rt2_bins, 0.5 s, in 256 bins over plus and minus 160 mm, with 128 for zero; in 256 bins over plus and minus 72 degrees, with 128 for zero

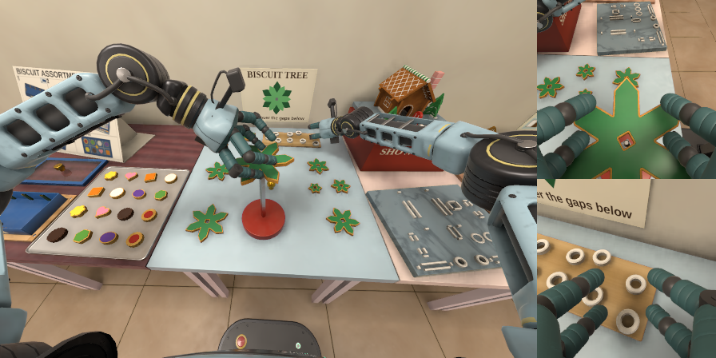R 767 -158 70, 75 27 -60, 34 -94 0, 36, tips 19 -26 131, 19 26 131, -19 26 131, -19 -26 131. L 399 21 243, 2 -80 -60, -100 -3 0, 50, tips 19 34 123, 19 -32 122, -19 -40 123, -19 40 123. Base. Head 3 47. Camera 134 4 462, 68 4 -73, 5 -100 0

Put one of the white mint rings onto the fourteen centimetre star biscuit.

0 128 127 103 128 128 128 175 128 128 128 128 128 128 128 128 128 128 128 128 128 126 114 133 128 128 142 128 128 128 128 128 128 128 128 128 128 128 128 128 128 128 128 128
